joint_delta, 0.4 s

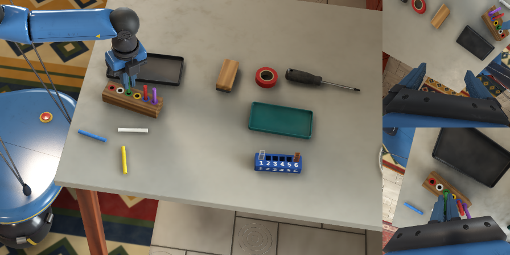R joints -22 16 73 0 -90 65, 501 -45 86, 0 0 -100, 69 73 0, 9. L joints 0 30 86 0 -114 123, 600 215 271, 2 0 -100, -84 -54 -1, 94. Torso joints 819. Camera 913 -1014 1424, -13 54 -83, 96 29 4

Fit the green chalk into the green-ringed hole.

R500501492500506500497 L500500499500500500500
